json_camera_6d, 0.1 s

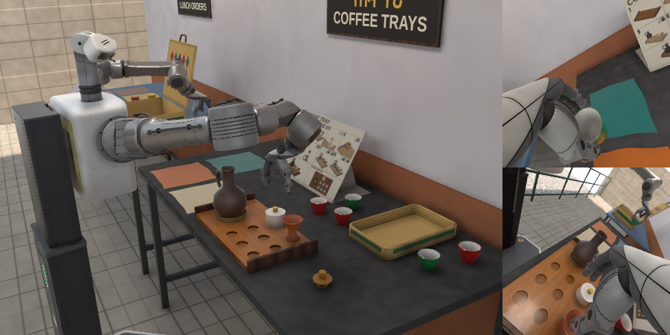R 80 55 1523, 4 93 36, -60 -27 75, 71, tips 12 7 134, 26 95 135, 7 95 135, -11 44 72. L -213 -214 2216, 5 93 36, -70 29 -65, 49, tips 13 -17 134, 26 -82 135, 7 -83 135, -11 -47 60. Base. Camera 828, -4 -93 -36
{"right": {"position": [0.080, 0.055, 1.523], "rotation": [-0.799, 0.247, -0.549, -0.601, -0.270, 0.752], "gripper": 0.071, "thumb": [0.012, 0.007, 0.134], "index": [0.026, 0.095, 0.135], "middle": [0.007, 0.095, 0.135], "ring": [-0.011, 0.044, 0.072]}, "left": {"position": [-0.213, -0.214, 2.216], "rotation": [0.711, 0.222, -0.667, -0.702, 0.286, -0.653], "gripper": 0.049, "thumb": [0.013, -0.017, 0.134], "index": [0.026, -0.082, 0.135], "middle": [0.007, -0.083, 0.135], "ring": [-0.011, -0.047, 0.060]}, "base": [0.000, 0.000, 0.000]}

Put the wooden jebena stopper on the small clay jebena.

{"right": {"position": [0.105, 0.083, 1.494], "rotation": [-0.875, 0.213, -0.436, -0.482, -0.295, 0.825], "gripper": 0.071, "thumb": [0.011, 0.007, 0.134], "index": [0.026, 0.095, 0.135], "middle": [0.007, 0.095, 0.135], "ring": [-0.011, 0.044, 0.072]}, "left": {"position": [-0.213, -0.214, 2.216], "rotation": [0.711, 0.223, -0.667, -0.702, 0.285, -0.653], "gripper": 0.035, "thumb": [0.014, -0.026, 0.133], "index": [0.025, -0.077, 0.135], "middle": [0.007, -0.078, 0.134], "ring": [-0.011, -0.047, 0.060]}, "base": [0.000, 0.000, 0.000]}
